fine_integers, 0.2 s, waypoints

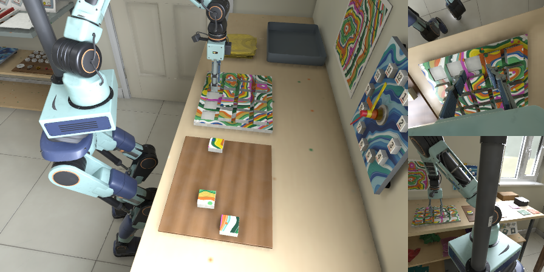R 484 74 79, 0 2 -100, 34 94 1, 58. Camera 270 -843 712, 13 70 -70, 98 -18 -1
48415,7425,7855,-5338,-30924,-233,5780

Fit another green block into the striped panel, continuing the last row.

47286,1645,7855,-5464,-30845,-131,5780
